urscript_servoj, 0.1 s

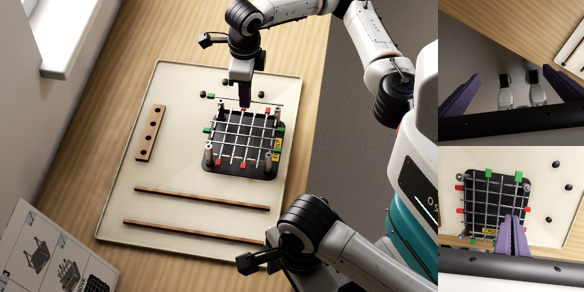R joints 91 108 -72 117 -81 107 -132, 256 -508 120, 0 0 -100, -61 -79 0, 3. L joints 128 11 -100 76 -53 97 -116, 441 24 263, 0 0 -100, 0 -100 0, 128. Torso joints 259. Camera 704 362 1260, -24 -55 -80, -90 44 -4
servoj([1.5896, 1.8838, -1.2570, 2.0479, -1.4175, 1.8705, -2.2983]) # right
rq_move(250) # right
servoj([2.2361, 0.1937, -1.7496, 1.3182, -0.9302, 1.6993, -2.0333]) # left
rq_move(0) # left
set_torso([0.259])

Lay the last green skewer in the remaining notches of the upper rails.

servoj([1.5843, 1.8864, -1.2665, 2.0506, -1.4229, 1.8562, -2.2976]) # right
rq_move(255) # right
